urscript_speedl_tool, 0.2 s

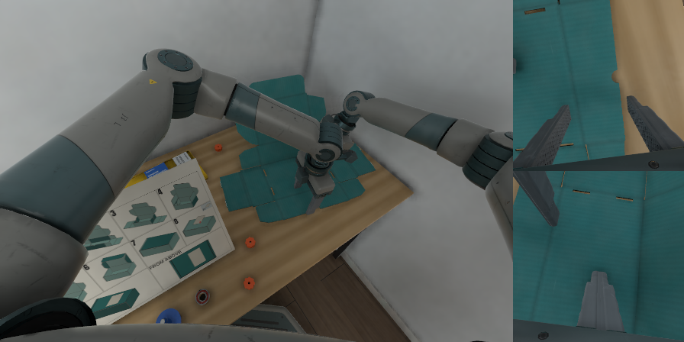R 189 651 513, -41 90 -13, -30 0 95, 0. L 149 636 368, -2 100 3, 31 4 -95, 85. Base. Head 5 53. Camera 1478, 0 80 60, 100 0 0

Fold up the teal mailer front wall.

speedl(in_tool([-0.014, -0.002, 0.050, 0.00, 0.00, 0.00]), a=5) # right
rq_move(255) # right
speedl(in_tool([0.000, 0.000, -0.002, 0.00, -0.01, 0.01]), a=5) # left
rq_move(85) # left
set_base([0.000, 0.000, 0.00])
set_head([0.00, 0.00])
